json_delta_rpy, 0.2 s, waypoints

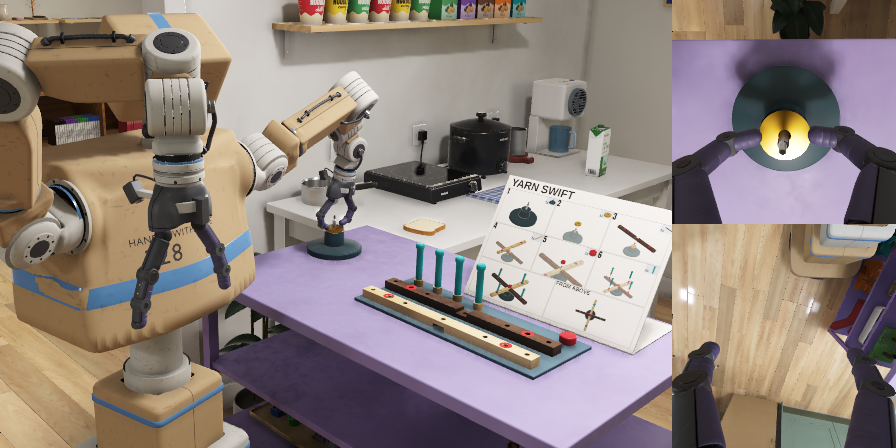R 373 -288 326, 0 0 -100, 0 100 0, 126, tips 0 -74 146, 0 74 147. L -82 730 66, -22 2 -98, 19 98 -2, 42, tips 0 30 131, 0 -28 131. Base. Camera 1021 -933 705, -52 80 -30, 83 55 1

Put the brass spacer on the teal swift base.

{"right": {"position": {"x": 0.2, "y": -0.8, "z": -0.2}, "rotation": {"roll": 0.1, "pitch": 0.1, "yaw": 0.0}}, "left": {"position": {"x": 0.2, "y": -0.5, "z": 0.3}, "grip": 0.64, "thumb": {"thumb_x": 0.0, "thumb_y": 29.0, "thumb_z": 18.0}, "index": {"index_x": 0.0, "index_y": -30.0, "index_z": 18.0}}}
